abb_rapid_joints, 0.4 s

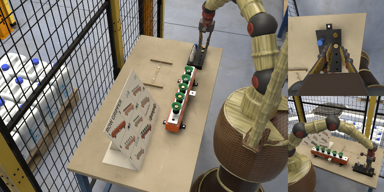R joints 41 41 28 65 0 45 30, 566 -459 910, 1 -1 -100, -94 -33 -1, 27. Torso joints 303. Base. Camera -142 1054 2136, 44 -54 -72, -79 -61 -2
MoveAbsJ [40.7,40.5,28.2,64.9,0.2,45.4,29.6], vmax, fine, tool0;
g_MoveTo 26.7;
Set_torso [303.2];
Set_base [0.0,0.0,0.0];

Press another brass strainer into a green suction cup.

MoveAbsJ [40.7,42.0,28.4,64.1,0.2,44.5,29.6], vmax, fine, tool0;
Set_base [0.0,0.1,0.0];
